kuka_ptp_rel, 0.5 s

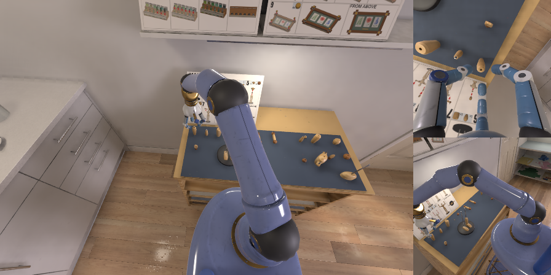R joints -28 50 1 73 -1 57 -53, 558 276 122, -1 0 -100, 14 99 0, 40, tips 0 -28 147, 24 14 147, -24 14 147. Torso joints 576. Base. Camera 12 158 789, 57 5 -82, 9 -100 0

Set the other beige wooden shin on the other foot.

PTP_REL {A1 0.19, A2 2.58, A3 0.06, A4 -2.65, A5 -0.10, A6 0.08, A7 -0.14}
